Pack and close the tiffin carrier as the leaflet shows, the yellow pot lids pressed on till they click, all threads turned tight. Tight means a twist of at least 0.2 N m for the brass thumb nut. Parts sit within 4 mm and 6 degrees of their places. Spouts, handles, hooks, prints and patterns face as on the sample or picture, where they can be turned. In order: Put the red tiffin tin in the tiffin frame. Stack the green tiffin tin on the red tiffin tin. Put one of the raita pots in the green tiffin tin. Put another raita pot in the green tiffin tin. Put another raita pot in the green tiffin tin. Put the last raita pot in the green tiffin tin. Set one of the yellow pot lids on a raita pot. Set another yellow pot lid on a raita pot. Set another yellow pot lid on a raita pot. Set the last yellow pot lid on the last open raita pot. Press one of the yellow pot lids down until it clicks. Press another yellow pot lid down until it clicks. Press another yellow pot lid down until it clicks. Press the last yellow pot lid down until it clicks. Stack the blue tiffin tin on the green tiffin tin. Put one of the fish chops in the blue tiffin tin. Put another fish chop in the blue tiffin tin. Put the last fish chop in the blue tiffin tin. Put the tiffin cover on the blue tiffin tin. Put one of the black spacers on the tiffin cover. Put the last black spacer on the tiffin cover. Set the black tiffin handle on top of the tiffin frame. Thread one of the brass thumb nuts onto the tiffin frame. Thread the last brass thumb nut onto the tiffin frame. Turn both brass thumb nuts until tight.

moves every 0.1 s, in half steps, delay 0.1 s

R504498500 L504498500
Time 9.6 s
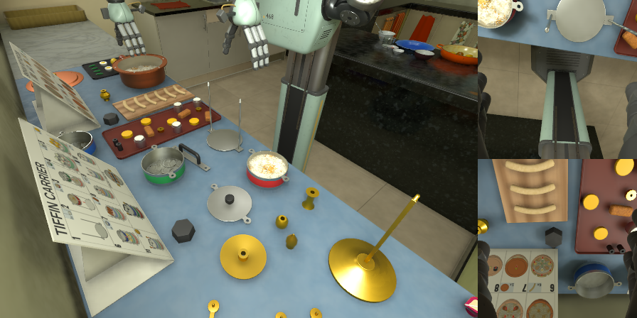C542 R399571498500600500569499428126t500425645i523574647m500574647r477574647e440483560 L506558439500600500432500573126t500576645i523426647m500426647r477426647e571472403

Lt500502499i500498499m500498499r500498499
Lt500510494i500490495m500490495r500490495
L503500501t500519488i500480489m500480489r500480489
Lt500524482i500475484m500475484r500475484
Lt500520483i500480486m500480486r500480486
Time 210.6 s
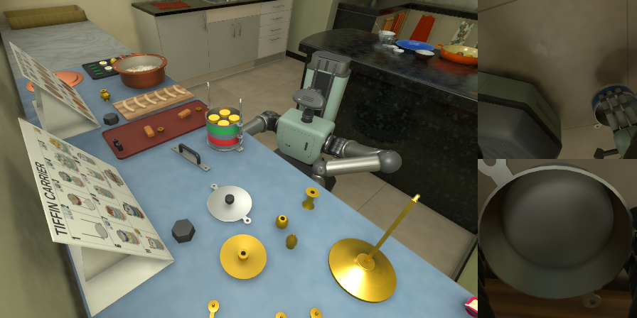C542 R535811479500600500583500444126t500421643i523569647m500573645r477570646e497701532 L597763444500600500405500468126t500586639i523416640m500416640r477416640e669670446

R502422526500462500500e494440523
R503422528500462500500e494440528
R503424528500464500500
R503424528502464499500
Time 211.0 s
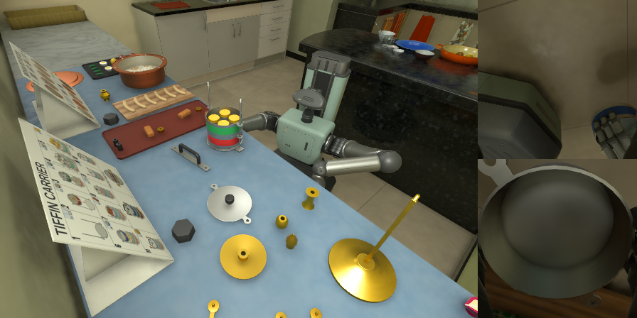C542 R536796484500600500594500466126t500421643i523569647m500573645r477570646e495691537 L597763444500600500405500468126t500586639i523416640m500416640r477416640e669670446

R503422528502462499500
R503424528500462500500m500492503r500490503
R504426529500464500500
R503426532500464500500e504452537
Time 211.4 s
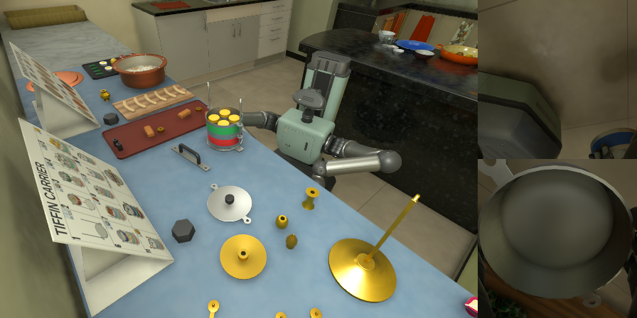C542 R537778491500600500600500498126t500422643i523569647m500573645r477570646e494677547 L597763444500600500405500468126t500585639i523416640m500416640r477416640e669670446

R503430530500466500500e503452539
R504440529502470499500e503462535
R504454529502476499500e501474531
R503470528500484500500e498484526
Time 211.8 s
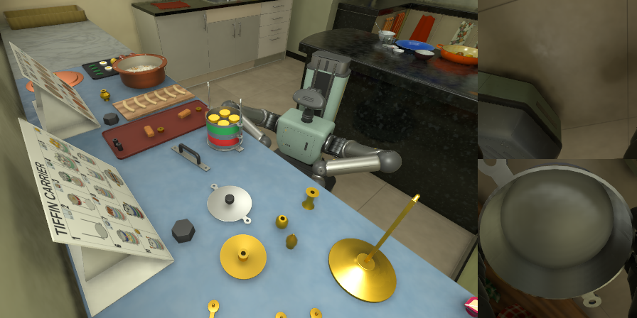C542 R537765497500600500598500520126t500422644i523569647m500574645r477570646e494669553 L597763444500600500405500468126t500586639i523416640m500416640r477416640e669670446

R503496523500490500500e493498513
R502520517500492500500e493510499
R500526509e494514494
R500522504e496512493
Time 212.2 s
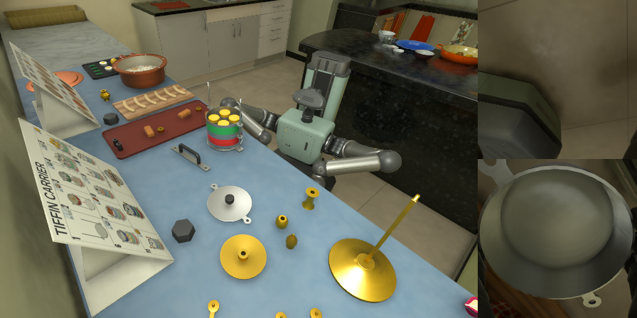C542 R538764502500600500595500530126t500422644i523569647m500574645r477570646e493668557 L597763444500600500405500468126t500585639i523416640m500416640r477416640e669670446

R501510502500500500500
hold
R500498500
hold
hold
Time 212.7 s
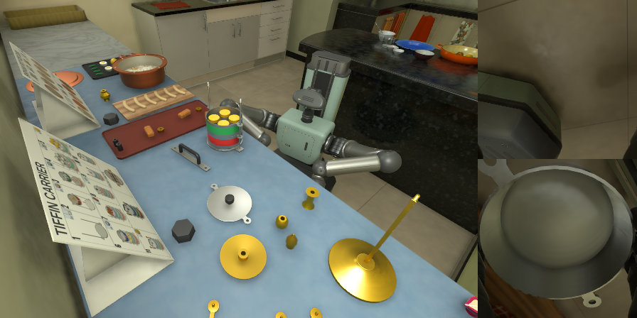C542 R538767502500600500595500530126t500422644i523569647m500574645r477570646e493670556 L597763444500600500405500468126t500585639i523416640m500416640r477416640e669670446

R500494500 L500494500
R500488500e500492500 L500488500e497490499
R501482502e499484498 L501482502e497482499
R501476502e499478498 L501476502e497476499
R501470502e499472498 L500472500e497472499
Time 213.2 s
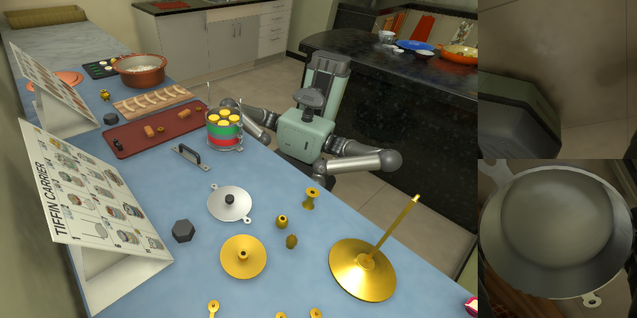C542 R538765502500600500595500530126t500422644i523569647m500574645r477570646e493668556 L597761443500600500405500468126t500586639i523416640m500416640r477416640e669668446

R500462500e500466500 L500464500e496466497
R500458500e500462500 L501458502e497462499
R498454501e501460502 L499454503e500460500
R499450503e500458504 L499450503e498460501
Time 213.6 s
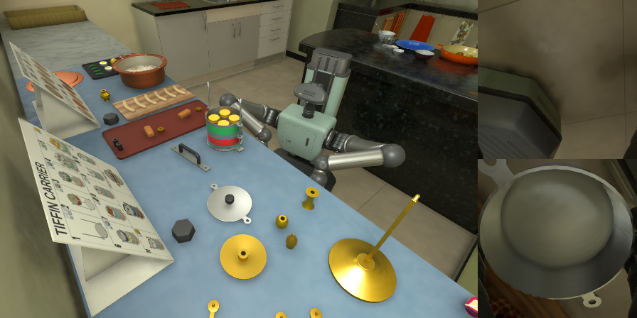C542 R538758502500600500595500530126t500422644i523569647m500574645r477570646e493660556 L597753443500600500405500468126t500585639i523416640m500416640r477416640e669661446

R501452502e501460502 L500454500e498460501
R501458502r500488503e499462498 L500460500e497462499
R500458500e499460498 L501458502e497460499
R500458500e499458498 L501456502e499460498
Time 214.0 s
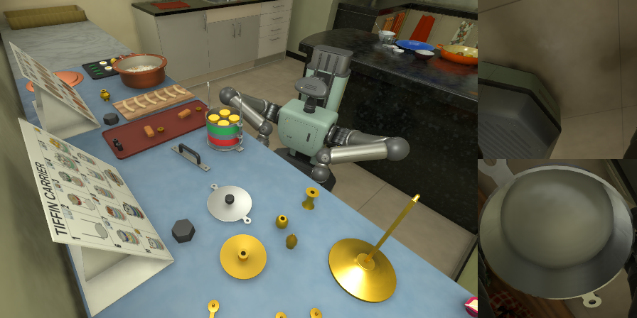C542 R538748502500600500595500530126t500422644i523569647m500574645r477570646e493651556 L597744443500600500405500468126t500585639i523416640m500416640r477416640e669652447

R501456502e501458497 L501458502e497458499
R501456502e499460498 L500458500e497458499
R501456502e500460500 L500456500e497458499
R500460500e499460498 L501458502e497462499
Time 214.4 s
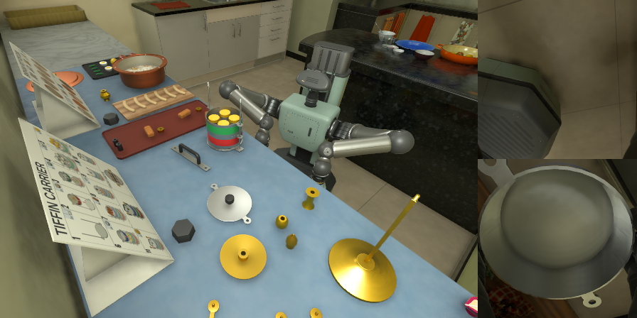C542 R538738502500600500595500530126t500422644i523569647m500574645r477570646e493642556 L597734443500600500405500468126t500585639i523416640m500416640r477416640e669642447

R500458500e500460500 L501458502e497460499
R501458502e500460500 L501458502e497460499
R501454502e500460500 L499456503e497460499
R500456500e500460500 L498458501e497460499
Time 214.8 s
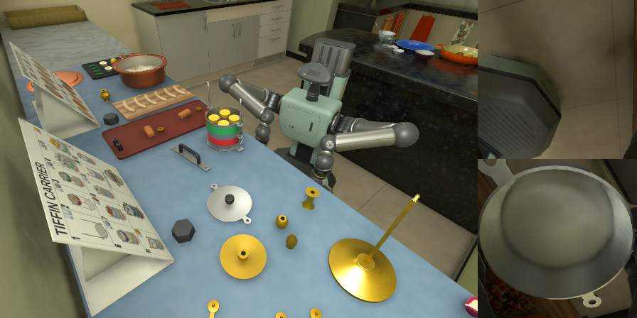C542 R538730502500600500595500530126t500422644i523569647m500574645r477570646e493633556 L597725443500600500405500468126t500585639i523416640m500416640r477416640e669633447

R500458500e500462500 L500460500e497462499
R499464503e499464498 L501464502e499464498
R499460503e499462498 L501458502e499462498
R501458502e499460498 L501458502e497460499
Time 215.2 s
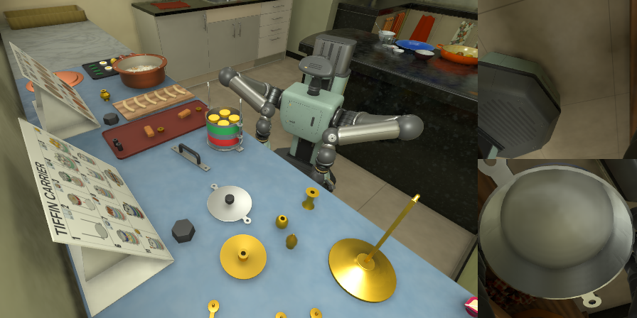C542 R538721502500600500595500530126t500422644i523569647m500574645r477570646e493624556 L597717443500600500405500468126t500586639i523416640m500416640r477416640e669625447

R501456502e499460498 L501458502e497460499
R501456502m500493502e500460500 L501456502e497458499
R500456500e500460500 L500456500e497458499
R500458500e499460498 L500460500e497462499
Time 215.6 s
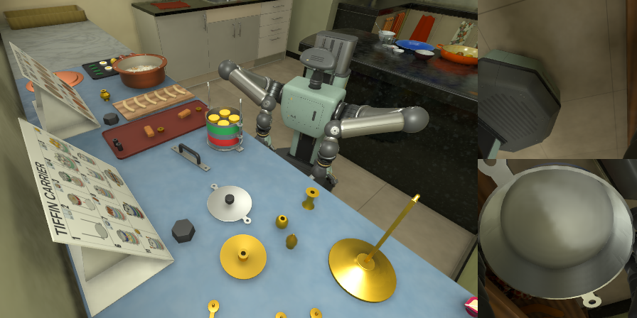C542 R538712502500600500595500530126t500422644i523569647m500574645r477570646e493615556 L597707443500600500405500468126t500585639i523416640m500416640r477416640e669616447

R501460502e499462498 L499460503e496462497
R501458502e500460500 L499458503e497460499
R501458502e500460500 L501458502e497460499
R501460502e499462498 L501460502e497462499
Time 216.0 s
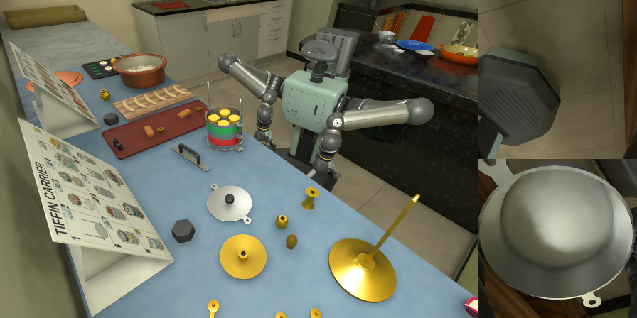C542 R538702502500600500595500530126t500422644i523569647m500574645r477570646e493604556 L597698443500600500405500468126t500585639i523416640m500416640r477416640e669605447

R499458503e499462498 L501458502e497462499
R499456503e500460500 L501458502e497460499
R501456502e500460500 L501458502e497460499
R501458502e501462497 L501458502e497460499
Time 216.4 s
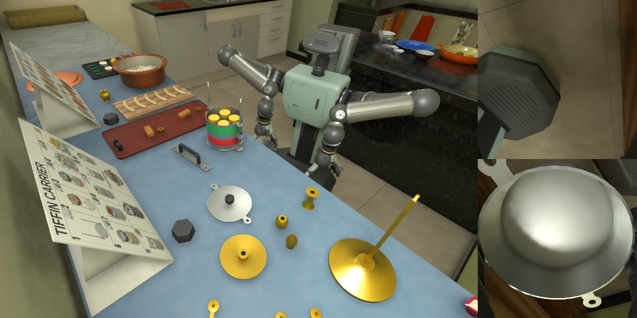C542 R538694502500600500595500530126t500422644i523569647m500574645r477570646e493597557 L597690443500600500405500468126t500586639i523416640m500416640r477416640e669598447

R500460500e501460497 L499458503e497460499
R500458500e500460500 L499458503e497460499
R501458502e499462498 L500460500e496462497
R501458502e499460498 L500458500e496460497
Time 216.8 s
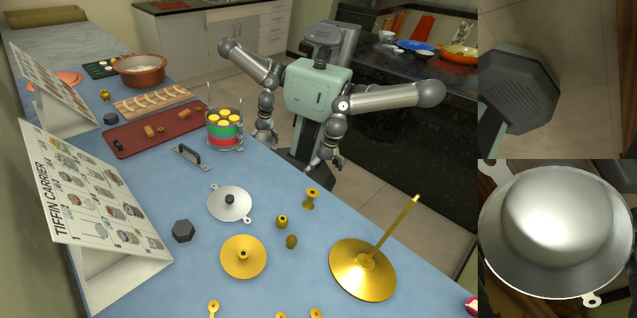C542 R538685502500600500595500530126t500422644i523569647m500574645r477570646e493588556 L597681444500600500405500468126t500585639i523416640m500416640r477416640e669589447

R499456503e500458500 L501456502e497458499
R499454503e500458500 L501456502e497458499
R501456502e499460498 L501458502e497460499
R501460502e501462497 L499460503e496460497
